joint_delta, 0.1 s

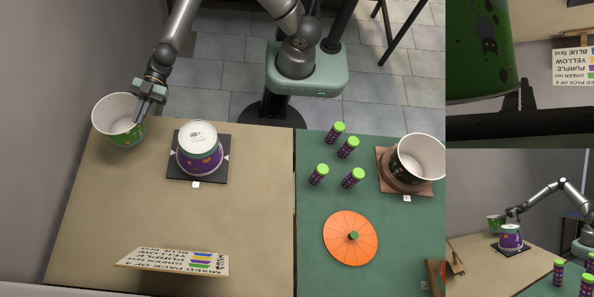R joints -71 -49 -122 106 -86 -20 27, 436 -525 166, 92 -26 -29, 27 96 -3, 4. Torso joints 452. Base. Camera 925 -237 1011, -44 -2 -90, -8 100 2

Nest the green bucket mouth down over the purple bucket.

R530549544513527512655501 B500500500
